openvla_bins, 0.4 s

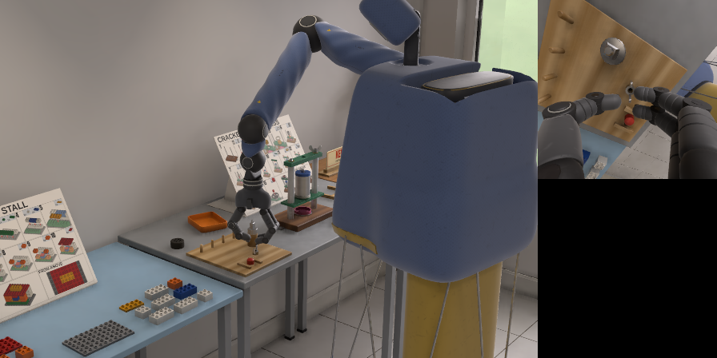R -47 192 2632, 0 95 31, 97 7 -23, 17, tips 0 -21 159, 15 19 160, -15 19 160. Base. Camera 1815, 0 -95 -32

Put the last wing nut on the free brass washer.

129 152 136 128 128 128 28 128 128 128 128 128 128 128 128 128 128 128 128
